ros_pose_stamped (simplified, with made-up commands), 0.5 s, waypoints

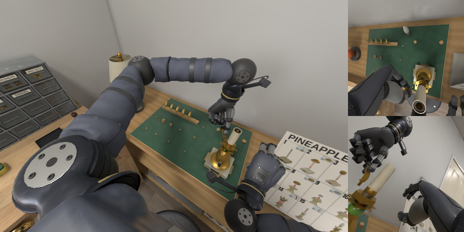R 467 -52 213, 86 -6 -50, 50 -3 87, 41, tips 15 19 125, 23 75 125, 6 75 125, -10 40 66, -22 39 59. L 465 87 234, -46 -42 -78, -47 -63 62, 0, tips 15 -36 124, 17 -51 126, 7 -43 72, -10 -40 64, -22 -39 58. Base. Camera 113 51 612, 55 44 -71, 63 -78 0
right_pose: {position: {x: 0.4673, y: -0.0518, z: 0.2127}, orientation: {x: 0.632, y: 0.592, z: 0.342, w: 0.365}}
right_gripper: {position: 0.0410}
right_thumb: {thumb_x: 0.0145, thumb_y: 0.0189, thumb_z: 0.1245}
right_index: {index_x: 0.0232, index_y: 0.0747, index_z: 0.1251}
right_middle: {middle_x: 0.0061, middle_y: 0.0752, middle_z: 0.1251}
right_ring: {ring_x: -0.0099, ring_y: 0.0404, ring_z: 0.0661}
right_little: {little_x: -0.0216, little_y: 0.0390, little_z: 0.0595}
left_pose: {position: {x: 0.4646, y: 0.0868, z: 0.2335}, orientation: {x: 0.889, y: -0.317, z: -0.157, w: 0.293}}
left_gripper: {position: 0.0000}
left_thumb: {thumb_x: 0.0147, thumb_y: -0.0357, thumb_z: 0.1244}
left_index: {index_x: 0.0166, index_y: -0.0512, index_z: 0.1255}
left_middle: {middle_x: 0.0066, middle_y: -0.0433, middle_z: 0.0720}
left_ring: {ring_x: -0.0096, ring_y: -0.0400, ring_z: 0.0639}
left_little: {little_x: -0.0215, little_y: -0.0393, little_z: 0.0575}
base: {forward: 0.0000, left: 0.0000, turn_left: 0.000}

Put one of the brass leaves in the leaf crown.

right_pose: {position: {x: 0.4671, y: -0.0509, z: 0.2123}, orientation: {x: 0.632, y: 0.592, z: 0.342, w: 0.365}}
right_gripper: {position: 0.0415}
right_thumb: {thumb_x: 0.0146, thumb_y: 0.0189, thumb_z: 0.1245}
right_middle: {middle_x: 0.0061, middle_y: 0.0754, middle_z: 0.1250}
right_ring: {ring_x: -0.0099, ring_y: 0.0404, ring_z: 0.0662}
right_little: {little_x: -0.0214, little_y: 0.0390, little_z: 0.0595}
left_pose: {position: {x: 0.4627, y: 0.0828, z: 0.2315}, orientation: {x: 0.937, y: -0.129, z: -0.100, w: 0.309}}
left_gripper: {position: 0.0009}
left_thumb: {thumb_x: 0.0153, thumb_y: -0.0390, thumb_z: 0.1235}
left_index: {index_x: 0.0163, index_y: -0.0503, index_z: 0.1256}
left_middle: {middle_x: 0.0066, middle_y: -0.0433, middle_z: 0.0719}
left_ring: {ring_x: -0.0096, ring_y: -0.0401, ring_z: 0.0638}
left_little: {little_x: -0.0214, little_y: -0.0393, little_z: 0.0574}
base: {forward: 0.0000, left: 0.0000, turn_left: -0.001}
